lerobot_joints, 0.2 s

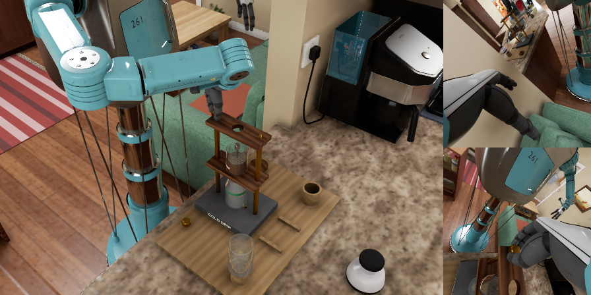R joints 80 41 -83 86 119 -87 -86, 406 -171 329, 0 -1 -100, -64 77 -1, 17, tips 15 32 124, 21 63 125, 4 64 125. L joints 75 115 -108 105 134 -48 -90, 200 510 244, 0 0 -100, -64 77 0, 96, tips 15 12 123, 21 -106 124, 4 -106 125. Torso joints 582. Base. Camera 772 -912 938, -32 68 -66, 91 42 -1
{"right_j1.pos": 80.1, "right_j2.pos": 40.9, "right_j3.pos": -82.7, "right_j4.pos": 86.4, "right_j5.pos": 118.6, "right_j6.pos": -87.2, "right_j7.pos": -85.8, "right_grip.pos": 18, "right_thumb_x.pos": 15.3, "right_thumb_y.pos": 31.5, "right_thumb_z.pos": 123.7, "right_index_x.pos": 20.8, "right_index_y.pos": 63.3, "right_index_z.pos": 124.7, "right_middle_x.pos": 4.2, "right_middle_y.pos": 64.3, "right_middle_z.pos": 124.9, "left_j1.pos": 74.9, "left_j2.pos": 115.3, "left_j3.pos": -107.7, "left_j4.pos": 104.6, "left_j5.pos": 133.9, "left_j6.pos": -47.9, "left_j7.pos": -89.8, "left_grip.pos": 100, "left_thumb_x.pos": 15.2, "left_thumb_y.pos": 12.0, "left_thumb_z.pos": 123.1, "left_index_x.pos": 21.2, "left_index_y.pos": -105.7, "left_index_z.pos": 124.2, "left_middle_x.pos": 4.1, "left_middle_y.pos": -106.2, "left_middle_z.pos": 125.3, "t1.pos": 582.0, "forward.pos": 0.0, "left.pos": 0.0, "turn_left.pos": 0.0}

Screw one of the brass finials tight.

{"right_j1.pos": 79.6, "right_j2.pos": 50.0, "right_j3.pos": -83.5, "right_j4.pos": 97.6, "right_j5.pos": 115.3, "right_j6.pos": -70.0, "right_j7.pos": -62.7, "right_grip.pos": 2, "right_thumb_x.pos": 15.3, "right_thumb_y.pos": 36.7, "right_thumb_z.pos": 121.8, "right_index_x.pos": 20.9, "right_index_y.pos": 59.6, "right_index_z.pos": 123.8, "right_middle_x.pos": 4.2, "right_middle_y.pos": 60.3, "right_middle_z.pos": 123.9, "left_j1.pos": 74.9, "left_j2.pos": 115.3, "left_j3.pos": -107.4, "left_j4.pos": 104.6, "left_j5.pos": 133.8, "left_j6.pos": -48.0, "left_j7.pos": -89.6, "left_grip.pos": 100, "left_thumb_x.pos": 15.2, "left_thumb_y.pos": 12.0, "left_thumb_z.pos": 123.1, "left_index_x.pos": 21.2, "left_index_y.pos": -105.7, "left_index_z.pos": 124.2, "left_middle_x.pos": 4.1, "left_middle_y.pos": -106.2, "left_middle_z.pos": 125.3, "t1.pos": 580.8, "forward.pos": 0.0, "left.pos": -0.1, "turn_left.pos": 0.0}
